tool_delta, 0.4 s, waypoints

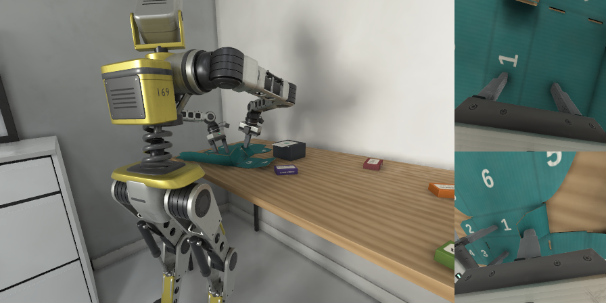R 86 267 1136, -24 96 15, 82 28 -50, 0. L -46 309 1165, 29 94 -18, -53 0 -85, 89. Base. Camera 326, -2 25 97, 100 6 0

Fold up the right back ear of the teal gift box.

R501493541507500500501 L496503511500500500501 B500500500
